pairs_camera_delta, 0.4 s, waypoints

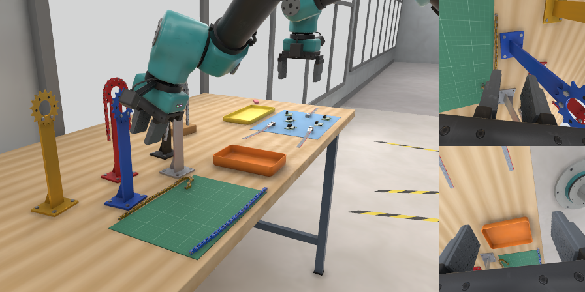R 232 -204 1093, -1 95 32, 84 18 -51, 94. L -140 -27 725, -38 82 44, -76 -54 36, 28. Camera 377, 1 -95 -32

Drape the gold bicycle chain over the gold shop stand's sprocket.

R: position x=+0 y=+0 z=+0 | L: position x=-34 y=+111 z=-18 rotation rx=-4.6 ry=+0.2 rz=-15.2
